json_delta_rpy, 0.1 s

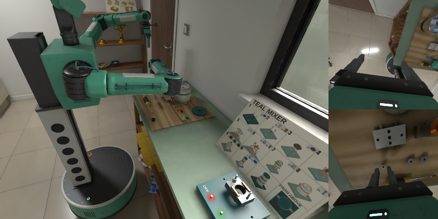R 507 85 62, 0 0 -100, 0 -100 0, 23. L 553 459 313, 0 0 -100, 0 -100 0, 110. Base. Camera 183 -943 647, 30 77 -57, 94 -35 3

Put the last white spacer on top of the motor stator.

{"right": {"position": {"x": 0.0, "y": -0.1, "z": -4.5}}}
